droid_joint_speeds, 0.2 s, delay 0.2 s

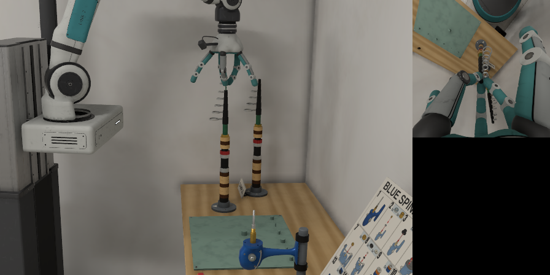R joints -27 10 101 0 69 -54, 496 227 423, -1 0 -100, 16 99 0, 5, tips 0 -10 147, 98 -31 140, 6 8 147, -7 9 146, -97 -32 141. Torso joints 744. Camera 629 -1504 681, -11 96 -25, 99 11 1

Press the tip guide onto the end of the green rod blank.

[0.00, 0.01, 0.02, 0.00, -0.03, 0.00, 1.00, 0.000, 0.000, 0.000, 0.000, 0.000, 0.000, 0.000, 0.000, 0.000, 0.000, 0.000, 0.000, 0.000, 0.000, 0.000, 0.000]
